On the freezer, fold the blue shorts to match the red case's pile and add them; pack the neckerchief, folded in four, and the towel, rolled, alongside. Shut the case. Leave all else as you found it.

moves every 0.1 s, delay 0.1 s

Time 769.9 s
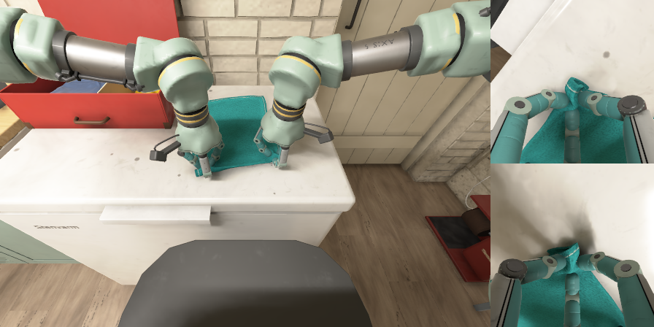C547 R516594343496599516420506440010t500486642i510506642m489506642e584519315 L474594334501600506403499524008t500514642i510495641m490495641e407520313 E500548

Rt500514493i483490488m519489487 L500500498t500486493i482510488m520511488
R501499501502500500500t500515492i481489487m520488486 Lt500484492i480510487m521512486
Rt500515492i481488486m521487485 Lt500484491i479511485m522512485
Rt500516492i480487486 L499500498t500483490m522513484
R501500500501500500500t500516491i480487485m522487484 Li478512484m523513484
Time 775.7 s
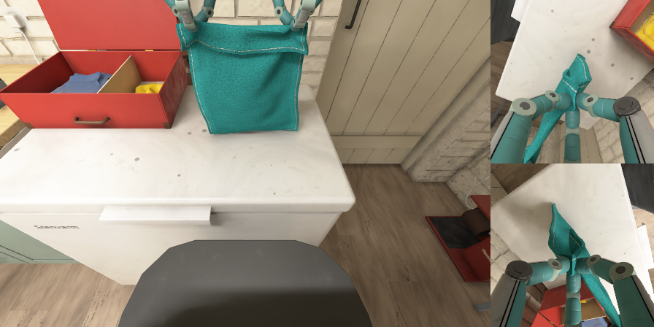C547 R519524357494599510415500447005t500489643i508506642m491507643e566487299 L475524355505599510411500546005t500512643i508496642m491495642e428487298 E500548

R500466490498503499500 L500466493498502500500
R500471489 L500471493498502500500
R500478490499502500500 L500478493
R500486490499501500500 L500486492
R501493490 L500493490
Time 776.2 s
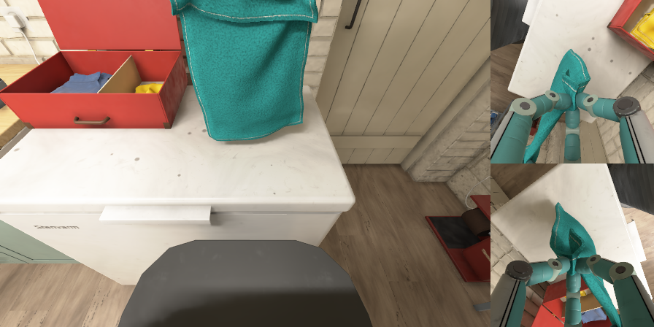C547 R519511354495600508414499449005t500489643i508506642m491507643e557482295 L475511353506600507413501549005t500512643i508496642m491495642e438482295 E500548

R500497487 L500497487
R500498484499500500500 L499498484499500500500
R500498481 L499498481
R501499480 L499499480498500500500
R501499479499500500500 L500499479
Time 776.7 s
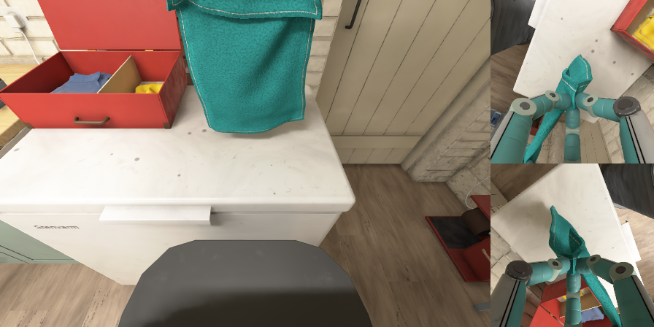C547 R519509349495600506414499450005t500489643i508506642m491507643e559480293 L475509348506600507413502549005t500512643i508496642m491495642e435480292 E500548

R501499479 L500499479
R501498479498500500500 L500498479499501500500
R500498478 L499498479
R500498478498500500500 L500498479498500500500
R500499479 L500499479
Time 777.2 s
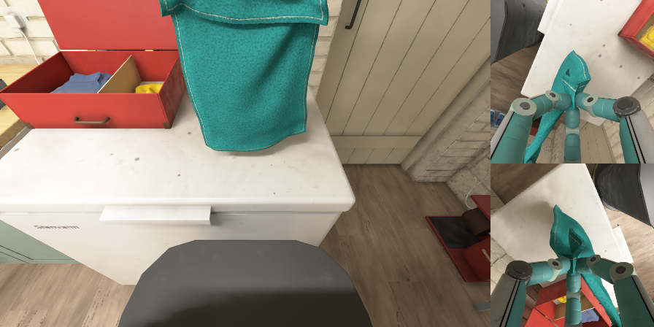C547 R519509341495600505414498450005t500489643i508506642m491507643e565478289 L475509341506600505413502550005t500512643i508496642m491495642e429478289 E500548

R501499479499500500500 L500499479
R501499479499500500500 L500498479499500500500
R500498479498500500500 L500498478
R500498479 L499498478498501500500
R500498479 L499499479
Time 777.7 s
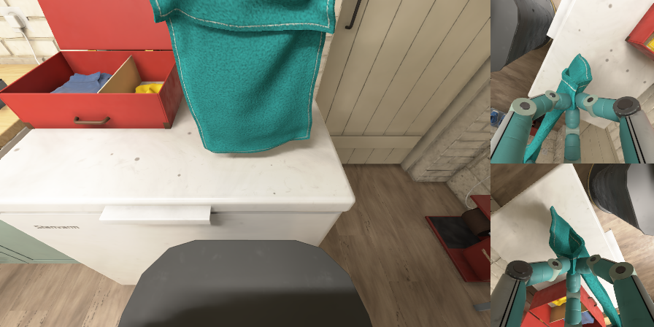C547 R519509333495600503414497450005t500489643i508506642m491507643e570476286 L475508332505600503413503549005t500512643i508496642m491495642e425477286 E500548

R500498479499500500500 L499499479498500500500
R500498480 L500498480
R501498481498500500500 L500498481
R501499484 L500498484499500500500
R501499487 L500499487
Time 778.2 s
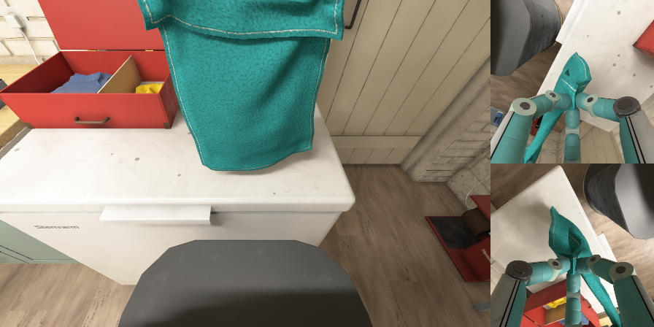C547 R519508325495600501414496450005t500489643i508506642m491507643e573475283 L475508324506600501413504549005t500512643i508496642m491495642e421476283 E500548

R500499492
hold
hold
hold
hold
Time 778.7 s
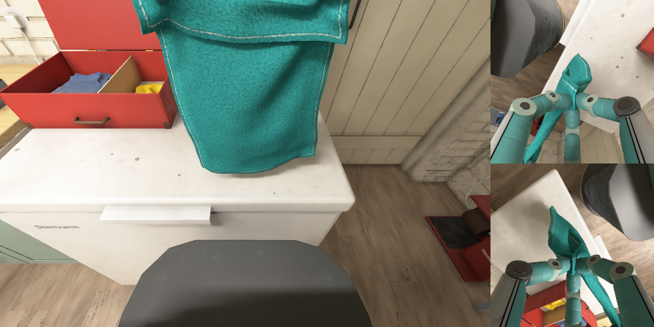C547 R519508322495600500414495450005t500489643i508506642m491507643e575475282 L475508322506600500413505549005t500512643i508496642m491495642e420476282 E500548

hold
hold
hold
hold
hold
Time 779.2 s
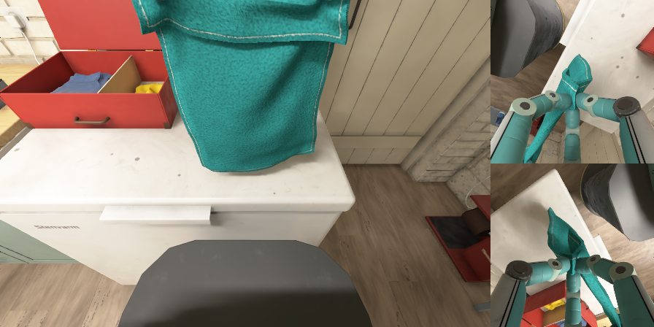C547 R519508322495600500414495450005t500489643i508506642m491507643e575475282 L475508321506600500413505549005t500512643i508496642m491495642e420476282 E500548

hold
hold
hold
hold
hold
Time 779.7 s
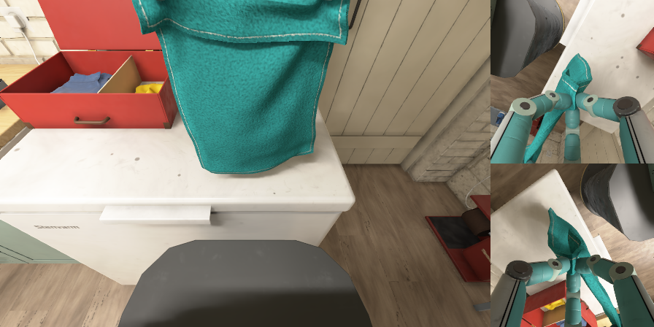C547 R519508322495600500414495450005t500489643i508506642m491507643e575475282 L475508322506600500413505549005t500512643i508496642m491495642e420476282 E500548

hold
hold
hold
hold
hold
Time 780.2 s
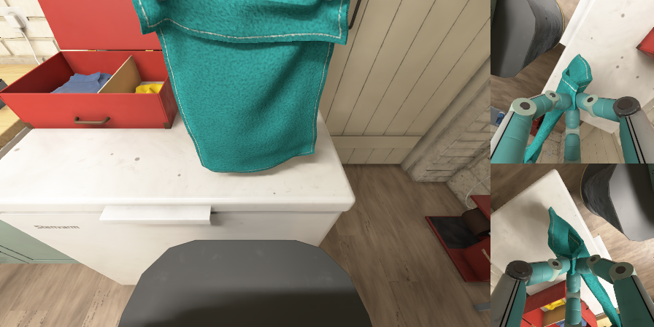C547 R519508322495600500414495450005t500489643i508506642m491507643e575475282 L475508322506600500413505549005t500512643i508496642m491495642e420476282 E500548

hold
R500502496 L499500496
R500505492e503501499 L499502494499500500500
R500510488499500500500 L499505491
R501513486498500500500 L500507490498501500500
R501516486 L500510489
R501519487498499500500 L500512490498500500500e494503502
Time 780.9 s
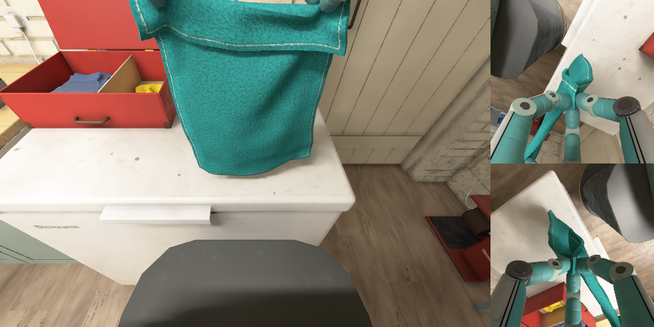C547 R519511319495600499414495450005t500489643i508506642m491507643e577476282 L475509319506600499413505549005t500512643i508496642m491495642e418476282 E500548

R500521489498500500500 L500515493498500500500e493505504
R500522491 L500516495
R500523494499500500500 L499519497
R500524496 L499521498
R500524497 L499522499
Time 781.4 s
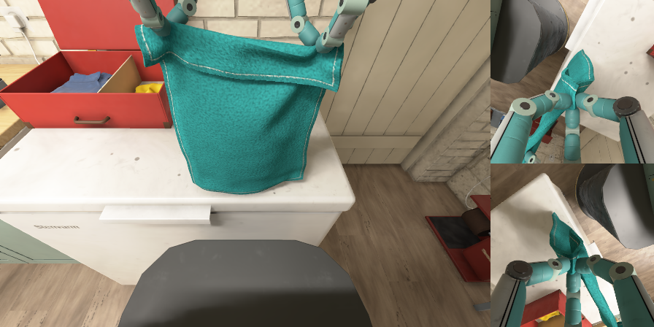C547 R519520315495600497414494450005t500490643i508506642m491507643e582479284 L475516317505600497413506550005t500512643i508496643m491495642e415478284 E500548

R501523499 L500522500
R501521502 L500521503
R501519507 L500519508
R500517512 L499518514
R500516517 L499517518
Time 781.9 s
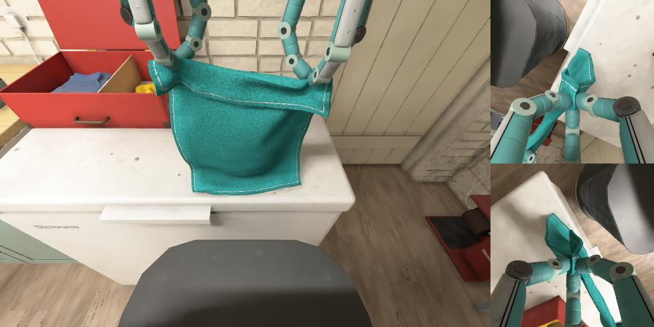C547 R519529316495600497414494450005t500490643i508506642m491507643e585483288 L476525318506600497413506550005t500512643i508496643m491495642e412483288 E500548

R500515519 L499517520
R500515519 L500516520
R501515518 L500516519
R501515517501500500500 L500516518501500501500
R500515517502500500500 L499517518502500501500
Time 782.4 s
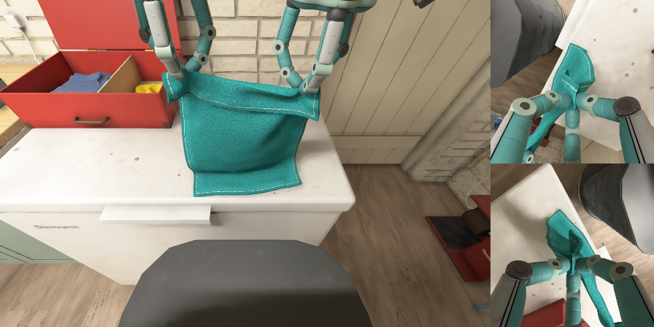C547 R519536323495600497414494450005t500490643i508506642m491507643e584487293 L476532326506600497413507550005t500512643i508496643m491495642e413487293 E500548

R500515517 L499516518
R500514517502500499500 L499516517502500500500
R500515517502500500500 L499516517502500500500
R501515517502500500500 L500516517502500500500
R501515517502500500500 L500516518502500500500
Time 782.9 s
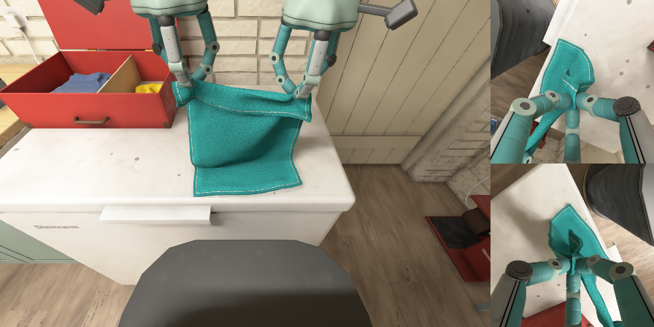C547 R519542330495600499414495449005t500489643i508506642m491507643e583490297 L475539333505600499413505550005t500512643i508496642m491495642e413490297 E500548

R501514517502500500500 L500516518502500500500
R501514518502500499500 L500516518502500500500
R500514518503500500500 L499516518503500500500
R500514518 L499516517
R500514517502500500500 L499516518
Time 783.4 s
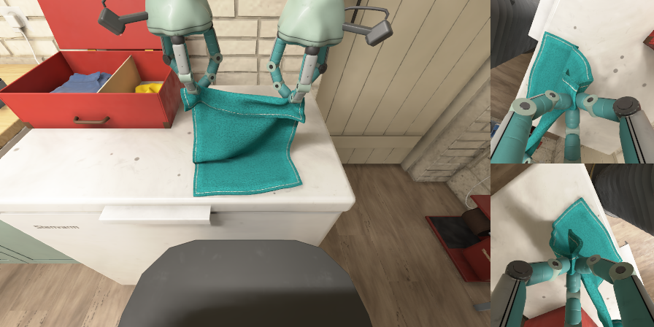C547 R519549338495600501414496449005t500489643i508506642m491507643e582494301 L475547341505600501413504550005t500512643i508496642m491495642e414495301 E500548

R501515518502500499500 L500516517502500500500
R501515518503500499500 L500516518503500500500
R501515518504500500500 L500516517504500500500
R500514517504500500500 L499515517504500500500
R501514517504500500500 L499515517504500500500
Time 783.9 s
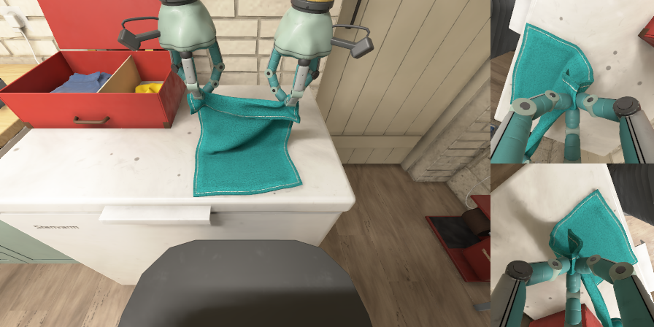C547 R519555346495600504414498449005t500489643i508506642m491507643e581498304 L475554349505600505413502550005t500512643i508496642m491495642e415499305 E500548

R500515517504501500500 L500515517504500500500
R501515518504501500500 L500516517504500500500
R501515518504500500500 L500516517504500500500
R501515518504500500500 L499516517504500500500
R500515518504500500500 L499515518504500500500
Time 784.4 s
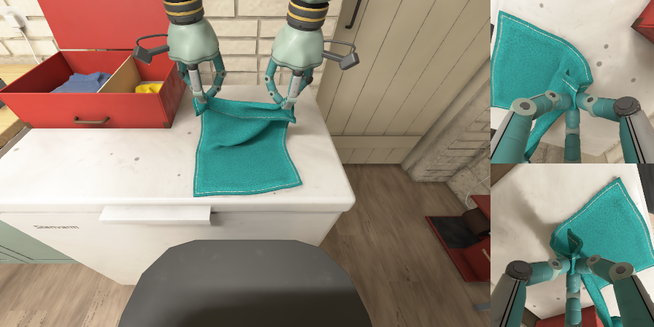C547 R519562353494599509414500450005t500489643i508506642m491507643e580502307 L475561356505599510413500550005t500512643i508496642m491495642e416503308 E500548

R500514518504500500500 L499515518504500500500
R500514518504500500500 L500515518504500500500
R501514519504500499500 L500515518504500500500
R501514519505500499500 L500514517505500500500
R501514518505500500500 L499514518505499500500
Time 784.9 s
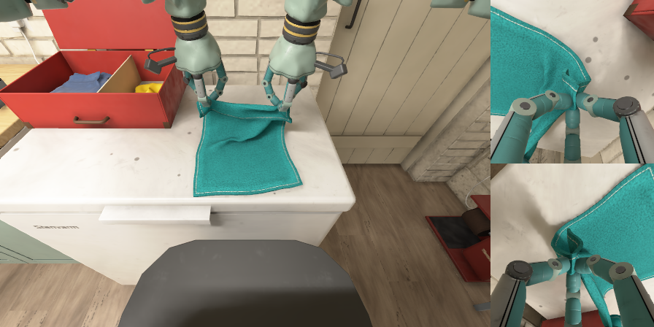C547 R519568361494599515414502450005t500489643i508506642m491507643e579506311 L475567365505599515413497550005t500512643i508496642m491495642e417508311 E500548

R500513518507500500500 L499513518506499500500
R500513518507501500500 L500514518507500500500
R501513519508501500500 L500514518508500500500
R501513520508500500500 L500513518508500500500
R501513520508500500500e496509506 L499513518508500500500t500481489
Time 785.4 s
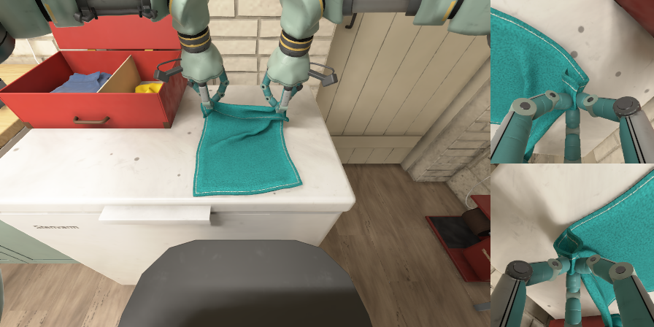C547 R519574369495597523413507451005t500489643i508506642m491507643e578511313 L475574373505597523413493549005t500512643i508496642m491495642e418512314 E500548

R500512520508500500500e495509506 L499512518508500500500
R500511519508500500500 L499512518508500500500
R500510517508500500500 L499511517508500500500i477513482m525514481
R501508514507500500500 L500509514506500500500
R501506511505501500500 L500507511505500500500
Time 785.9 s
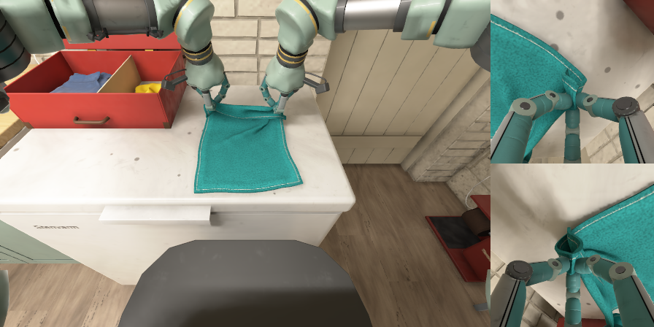C547 R519580378494594533413512451005t500489643i508506642m491507643e577514315 L475579381505594533413488548005t500512644i508496642m491495643e418517316 E500548

R501503506
hold
R500499500501500500500
hold
hold
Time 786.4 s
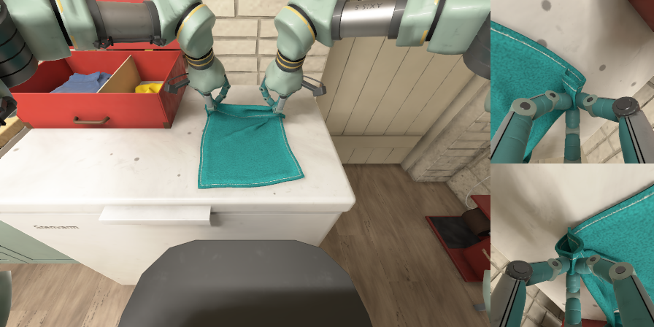C547 R519581381495593537413514453005t500489643i508506642m491507643e577516316 L475581384505593537413486547005t500512644i508496642m491495643e418519317 E500548

hold
R501500500503500500500 L500500499503499500500
R500501502506499500500 L499501498506498500500
R500502503510498500500 L499503497510498501500
R500503504514498500500 L498505496514497501500
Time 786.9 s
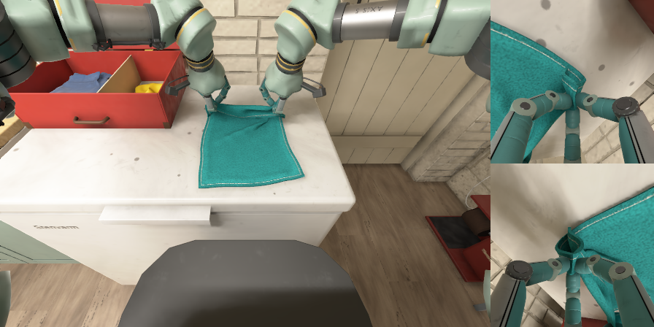C547 R519582382494591541413516452005t500489643i508506642m491507643e577516316 L475582384504591541412484545005t500512644i508496642m491495643e418519316 E500548

R500504504517498500500 L499506495517497501500
R500505503518497500500 L499507494518496500500
R499506501516497501500 L499507494515497500500e496501499
R499505499513497501500 L499506494512497500500
R499505498510498501500 L499506493509498500500
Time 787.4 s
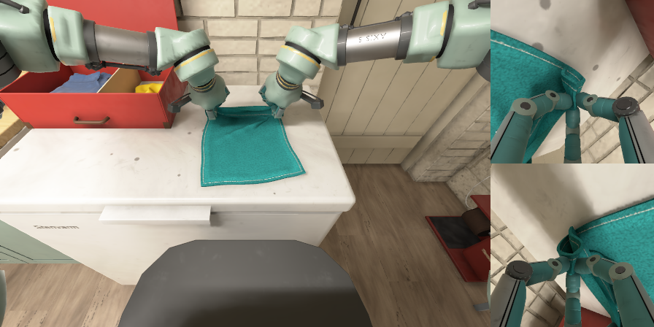C547 R518584384492580560415526454005t500489643i507506642m491506643e582518315 L474585383501580560411474537005t500512644i508496642m491496643e414519315 E500548

R500505496508499500500 L500506492508498500500t500480488
R500505496506499500500 L499506491507498500500
R500505495506499500500 L500506491507498501500
R500505495506498501500 L500506491506498501500
R500506494506498501500 L500506491506499501500m526514481
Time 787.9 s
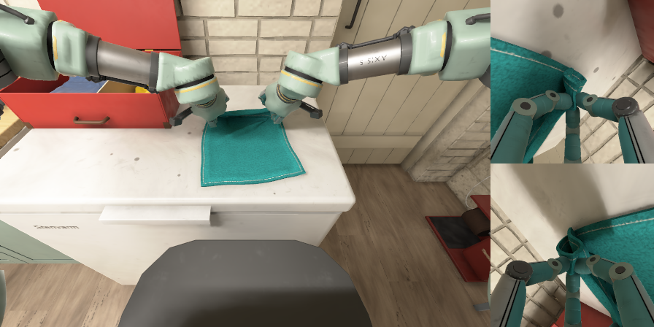C547 R518586384490573568416530455005t500489643i507506642m491506643e584520315 L474587381499573569410470531005t500512644i508496642m491496643e414519315 E500548

R500506494505499501500 L500505491505499500500
R500506494504499500500 L500505491504499500500
R500506495503499500500 L499505492503499500500
R500506495503499500500 L499505492502499500500m526514480
R500506495e501504501 L499505492502499500500
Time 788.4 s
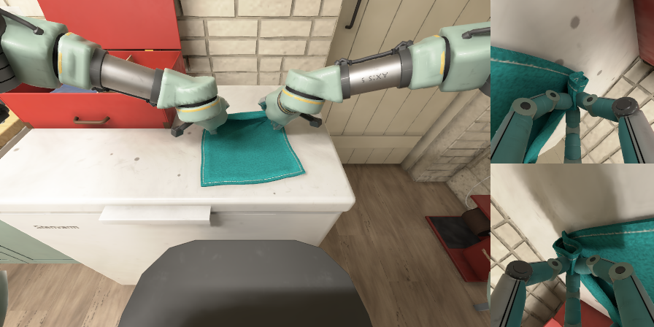C547 R518589382488569572417532455005t500489643i507506642m491506643e586523315 L474590378498568573409468527005t500512644i508496642m491496643e414520316 E500548

R500505495502499500500 L500505492502499501500
R500504495 L500504494
R500503496 L500502495
R501502497501500500500 L500501496501499500500
hold
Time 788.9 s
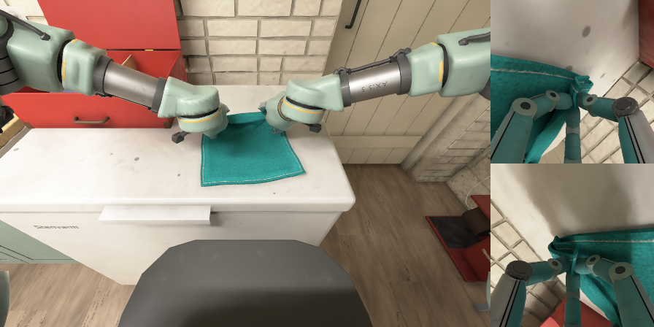C547 R518591380487567573417533455005t500489643i507506642m491506643e586524316 L474592376497567574409467526005t500512644i508496642m491496643e415521317 E500548

hold
R500499499 L499499499500500500500
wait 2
R500498498499500500500t500516490i481487485m521487484 L499499499498500500500t500482489i479511485m523512483
R500498498497500500500t500507497i491494495m510493494 L499498499497500500500t500492495i490505494m512506493
R500497497495500499500t500495502i505501503m497501502 L499497498494500500500t500503501i504497502m497497501
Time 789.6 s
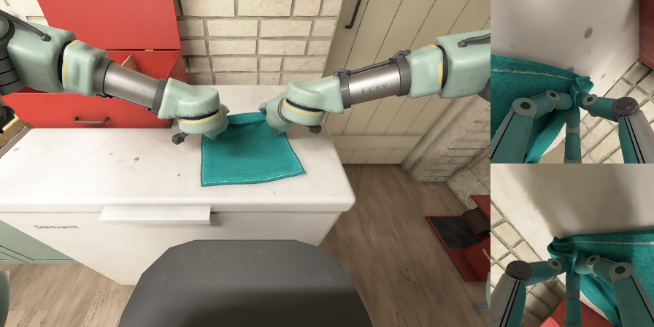C547 R518592380487567573417533455005t500489643i507506642m491506643e586524316 L474592375496567574409467526005t500512644i508496642m491496643e415521317 E500548

R500497497493500499500t500490503i511505504m491504503 L499496498492500499500t500508502i510493504m491494503e498497498
R500496497492500499500t500490503i512505504m490504503 L500496498490500499500t500508502i511492504m490493503e498496498
R500496496491500499500t500492502i512506503m491504503 L500496498490501499500t500507502i511493504m491494503e498496498
R500496496491500499500t500497500i509505502m496502501 L500496497489501499500t500503501i510494503m497498501
R500497496490500499500t500499500i508504502 L500496497489500499500t500501500i509495502
